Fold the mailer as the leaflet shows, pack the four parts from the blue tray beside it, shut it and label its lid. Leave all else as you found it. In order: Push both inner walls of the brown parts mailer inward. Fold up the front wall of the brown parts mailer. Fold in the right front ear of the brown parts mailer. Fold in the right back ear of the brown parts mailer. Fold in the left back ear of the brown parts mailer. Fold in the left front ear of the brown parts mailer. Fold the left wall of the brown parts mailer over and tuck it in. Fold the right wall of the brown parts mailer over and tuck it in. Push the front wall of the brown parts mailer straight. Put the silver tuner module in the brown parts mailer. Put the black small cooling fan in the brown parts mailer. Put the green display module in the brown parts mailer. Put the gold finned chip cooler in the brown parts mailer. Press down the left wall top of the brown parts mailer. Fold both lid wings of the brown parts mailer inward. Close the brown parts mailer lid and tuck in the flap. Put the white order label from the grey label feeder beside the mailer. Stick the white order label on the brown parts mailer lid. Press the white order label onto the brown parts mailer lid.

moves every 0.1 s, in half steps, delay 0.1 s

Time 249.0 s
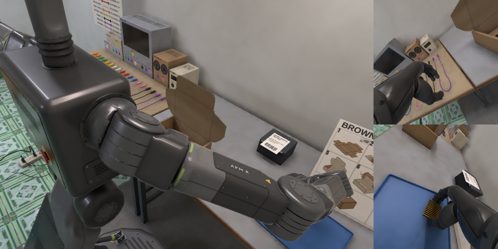C537 R600681385500600500458500591045t515515625i524575626m507575626r490540565l479539559e558603320 L422654493512598512429517432036t516479624i523428625m506427626r490460566l479461560e337563457

Rt502521496i499488498m500489497r500500497l501500498
Rt501521496m500488497r500500497l501501498
Rr500500497l501501498
Rr500500497l500500498
hold
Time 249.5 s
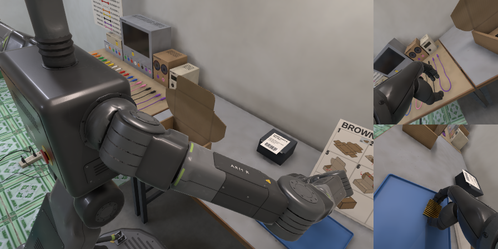C537 R600681385500600500458500591043t515517625i524574625m506574625r490540560l479540554e558603320 L422654493512598512429517432036t516479624i523428625m506427626r490460566l479461560e337563457

Rr500501497l500500498
hold
hold
Rm500489497r499501499l500501499
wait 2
R494456496500498500500r500501499l500501499
R488412496500496500500
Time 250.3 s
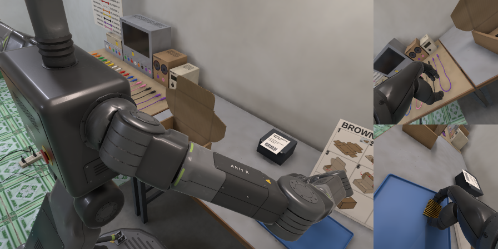C537 R600681385500600500458500591043t515517625i524574625m507574625r490541557l478541552e558603320 L422654493512598512429517432036t516479624i523428625m506427626r490460566l479461560e337563457

R482386496502496500500
R468396499500494500500e505446460
R446412509500494500500
R424434518500492502500
R407460526500492502500
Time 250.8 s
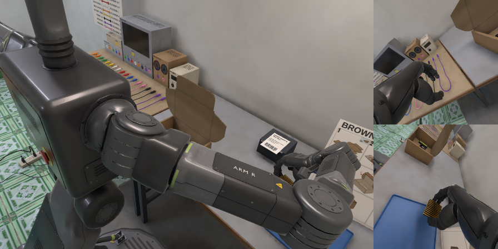C537 R591656387501600500454501589043t515517625i524574625m507574625r490542556l478542551e559590308 L422654493512598512429517432036t516479624i523428625m506427626r490460566l479461560e337563456

R401482528500492502500
R395492530502492502500
R393494530502492502500
R393494530500492500500e504496510
R393494530500492500500e508496522
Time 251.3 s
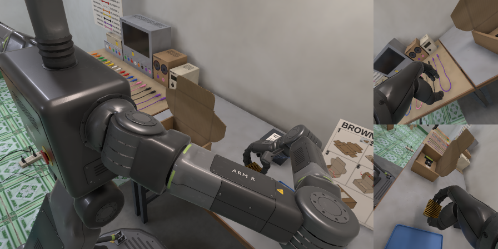C537 R564652394500600500447500585043t515517625i524574625m507574625r490542556l478542551e557588302 L422654493512598512429517432036t516479624i523428625m506427626r490460566l479461560e337563456

R395494532502492502500e508502524
R395496530502492502500e511508534
R395496534500492502500
R399496538500492500500
R403498548500492500500
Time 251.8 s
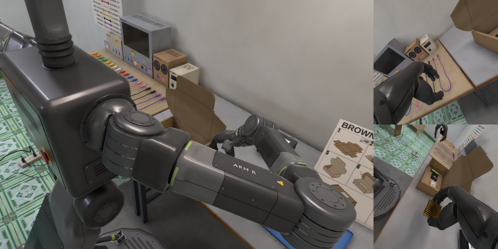C537 R537651403500600500441500581043t515517625i524574625m507574625r490542556l478542551e559588307 L422654493512598512429517432036t516479624i523428625m506427626r490460566l479461560e337563457

R407502558502492500500
R413504568502492502500e512520608
R420508574500492502500
R424508578500490500500
R428514574502490500500
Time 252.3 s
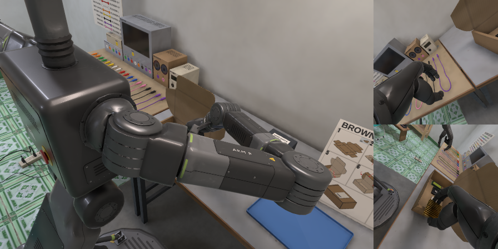C537 R514652420500600500436500577043t515517625i524574625m507574625r490542556l478542551e562593328 L422654493512599512429517432036t516479624i523428625m506427626r490460566l479461560e337563457

R435536565502492500500
R447562553502494500500
R469588531e473546559
R488600510
R500590498
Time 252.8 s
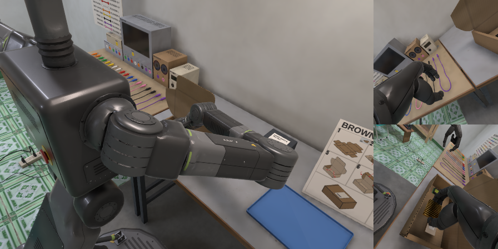C537 R501666434500600500431500573043t515517625i524574625m507574625r490542556l478542551e557602349 L422654493512598512429517432036t516479624i523428625m506427626r490460566l479461560e337563457

R502572494
R502548496
R500534496t503521496r500501500
R500518498
hold
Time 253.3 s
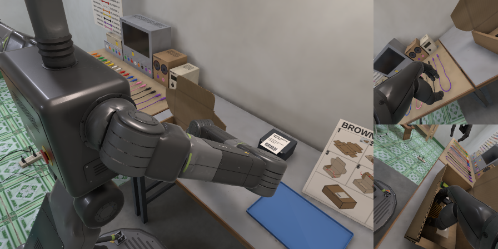C537 R501681434500600500431500573043t516517625i524574625m507574625r490543556l478542551e553610350 L422654493512598512429517432036t516479624i523428625m506427626r490460566l479461560e337563457

hold
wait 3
Rt500521496
R500496496
hold
hold
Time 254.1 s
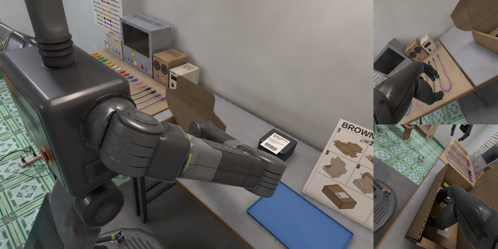C537 R501681434500600500431500573043t515517625i524574625m507574625r490543556l478542551e553611350 L422654493512598512429517432036t516479624i523428625m506427626r490460566l479461560e337563457

R500500498
Rt501516497i499492498m499492498
Rt500505500i500497500m500497500
Rt500499500i500501500m500501500
Rt500499500
Rt500499500i500502500m500502500
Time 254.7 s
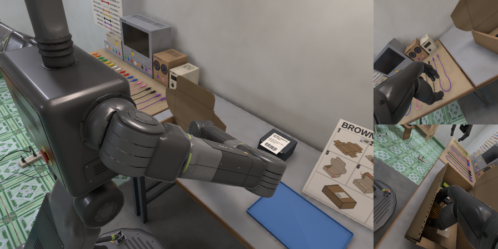C537 R501681434500600500431500573046t515514625i524575626m507575626r490543556l478542551e553611350 L422654493512598512429517432036t516479624i523428625m506427626r490460566l479461560e337563457

Rt500498500i500503500m500502500
Rt500495500i500506500m500506500r500499501l500499501
Ri500506500m500506500r500500503
Rt500498500r500499504l501498505
Rr500498507l501499504
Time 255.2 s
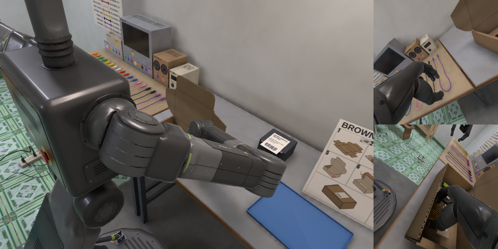C537 R501681434500600500431500573058t515510625i524582626m507582625r490542559l478540553e553611350 L422654493512598512429517432036t516479624i523428625m506427626r490460566l479461560e337563457

Rl500499503
Rr500499505l501499503
R500492496r500500502
R500454496t500501500r500500502l501499502
R502412498l500500502
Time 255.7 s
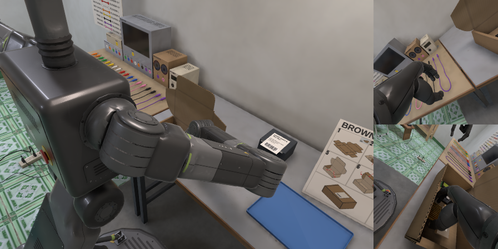C537 R501678434500600500432500573057t515510625i524583626m507582625r490540565l479539558e554609350 L422654493512598512429517432036t516479624i523428625m506427626r490460566l479461560e337563457

R504388496500506500500e522444506
R506390492502512500500
R510402486504522500500
R514420480506532500500
R518436478508538500500
